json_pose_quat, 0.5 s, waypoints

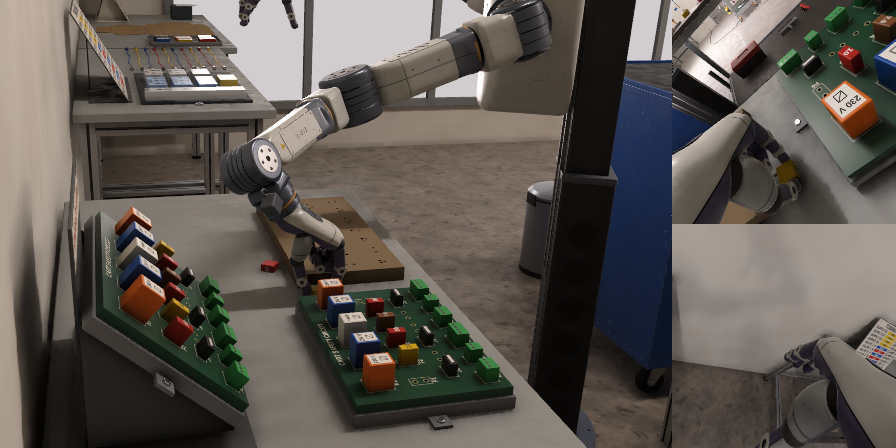R 614 -64 327, 0 0 -100, 100 0 0, 96, tips 15 -12 123, 21 106 124, 4 106 125, -13 107 122, -28 104 102. L 355 646 11, 0 0 -100, 93 36 0, 9, tips 15 -30 124, 15 -65 125, 7 -44 73, -10 -40 64, -21 -40 58. Base. Camera 149 1815 554, 14 -93 -35, -99 -17 4
{"right": {"position": [0.614, -0.064, 0.327], "rotation": [0.000, -0.707, -0.707, 0.000], "gripper": 0.096, "thumb": [0.015, -0.012, 0.123], "index": [0.021, 0.106, 0.124], "middle": [0.004, 0.106, 0.125], "ring": [-0.013, 0.107, 0.122], "little": [-0.028, 0.104, 0.102]}, "left": {"position": [0.355, 0.646, 0.011], "rotation": [0.000, -0.567, -0.823, 0.001], "gripper": 0.009, "thumb": [0.015, -0.030, 0.124], "index": [0.015, -0.065, 0.125], "middle": [0.007, -0.044, 0.073], "ring": [-0.010, -0.040, 0.064], "little": [-0.021, -0.040, 0.058]}, "base": [0.000, 0.000, 0.000]}

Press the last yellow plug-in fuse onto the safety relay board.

{"left": {"position": [0.355, 0.645, 0.025], "rotation": [0.000, -0.547, -0.837, 0.001], "gripper": 0.000, "thumb": [0.016, -0.044, 0.121], "index": [0.017, -0.052, 0.122], "middle": [0.007, -0.044, 0.067], "ring": [-0.010, -0.040, 0.059], "little": [-0.020, -0.041, 0.055]}}
